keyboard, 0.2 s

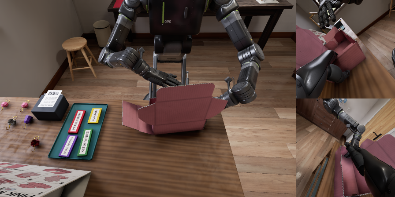R 49 562 566, 20 98 -5, 95 -21 -24, 28, tips 58 103 74, 26 140 102, 4 153 103, -17 145 98, -39 119 90. L 218 658 484, -21 98 0, 98 21 -2, 3, tips 15 -40 123, 20 -58 125, 4 -57 124, -12 -57 121, -27 -61 109. Base. Camera 1454, -3 74 67, 100 4 0

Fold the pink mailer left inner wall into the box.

R> d31 f18 w1 x1 thumb -2 0 1 little 1 -2 1 L> x3
